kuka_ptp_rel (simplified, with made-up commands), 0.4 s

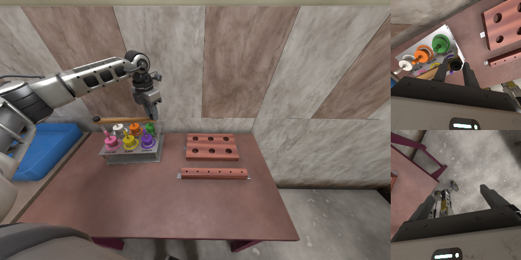R joints 106 101 -94 129 -85 101 -131, 270 -400 1053, 0 0 -100, -34 -94 0, 110. L joints 82 54 -78 84 -95 95 -172, 501 327 1009, 0 0 -100, -37 -93 0, 35. Torso joints 463. Base. Camera 120 23 1341, 70 21 -68, 28 -96 0

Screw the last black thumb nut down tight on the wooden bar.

R: PTP_REL {A1 -0.21, A2 0.14, A3 -0.30, A4 0.10, A5 -0.31, A6 -0.41, A7 -0.08}
L: PTP_REL {A1 -0.13, A2 0.02, A3 -0.03, A4 0.06, A5 -0.05, A6 -0.10, A7 6.40}
L: GRIP(35.3)
SET_torso({t1 2.3})
